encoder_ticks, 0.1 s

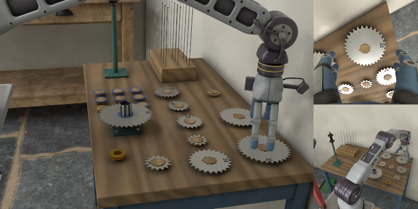R joints 14 63 51 0 66 101, 1042 -181 65, 0 0 -100, -42 -91 0, 126, tips 18 -79 144, 18 79 144, -18 79 144, -18 -79 144. Torso joints 320. Base. Camera 599 -937 519, 20 88 -42, 98 -22 1
2207,2769,2629,2050,2798,3198,126,18,-79,144,18,79,144,-18,79,144,-18,-79,144,320,0,0,2048

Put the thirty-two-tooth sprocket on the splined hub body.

2207,2801,2584,2050,2807,3197,126,18,-79,144,18,79,144,-18,79,144,-18,-79,144,320,0,0,2048
